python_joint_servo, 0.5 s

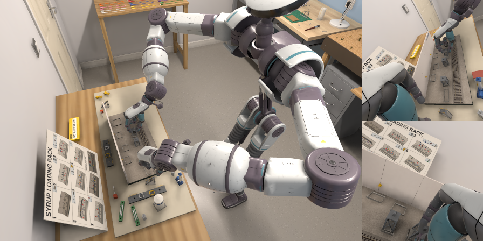R joints 98 47 -113 118 20 -58 104, 667 -100 950, 19 16 -97, 98 -2 19, 5, tips 21 40 153, 24 76 154, 9 55 81. L joints 122 65 -120 110 104 -40 -18, 638 259 1083, 0 0 -100, -57 82 0, 18, tips 22 -31 153, 23 -85 155, 9 -54 93. Torso joints 542. Base. Camera 691 805 1958, -21 -64 -74, -95 32 -1
right.servo_j([1.703, 0.823, -1.964, 2.064, 0.349, -1.018, 1.808])
right.gripper.move(0.005)
right.move_thumb(0.021, 0.040, 0.153)
right.move_index(0.024, 0.076, 0.154)
right.move_middle(0.009, 0.055, 0.081)
left.servo_j([2.124, 1.130, -2.091, 1.923, 1.822, -0.694, -0.319])
left.gripper.move(0.018)
left.move_thumb(0.022, -0.031, 0.153)
left.move_index(0.023, -0.085, 0.155)
left.move_middle(0.009, -0.054, 0.093)
torso.move(0.542)
base.move(0.000, 0.000, 0.000)

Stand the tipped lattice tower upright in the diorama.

right.servo_j([1.804, 0.702, -2.015, 1.987, 0.627, -1.108, 1.647])
right.gripper.move(0.000)
right.move_thumb(0.022, 0.045, 0.152)
right.move_index(0.025, 0.071, 0.153)
right.move_middle(0.009, 0.054, 0.082)
left.servo_j([2.127, 1.129, -2.092, 1.928, 1.816, -0.694, -0.311])
left.gripper.move(0.019)
left.move_middle(0.009, -0.055, 0.093)
